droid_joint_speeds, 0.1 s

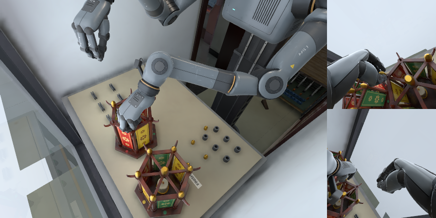R joints 53 18 -14 88 33 -85 10, 710 -88 442, 13 10 -99, 89 42 16, 0, tips 17 41 123, 24 53 125, 6 50 124, -13 41 61. L joints 47 12 -39 73 6 -78 58, 708 45 249, 6 0 -100, -98 -19 -6, 9, tips 17 -35 123, 25 -59 125, 6 -60 124, -14 -43 56. Torso joints 799. Base. Camera 827 353 748, -39 -47 -79, -80 60 4

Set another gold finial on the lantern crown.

[0.00, 0.00, 0.00, 0.00, 0.00, 0.00, 0.00, 1.00, 0.000, 0.000, 0.000, 0.000, 0.000, 0.000, 0.000, 0.000, 0.000, 0.000, 0.000, 0.000, -0.04, 0.00, -0.01, -0.02, -0.03, 0.09, 0.04, 1.00, 0.000, 0.000, 0.000, 0.000, 0.000, 0.000, 0.000, 0.000, 0.000, 0.000, 0.000, 0.000, 0.000, 0.000, 0.000, 0.00]
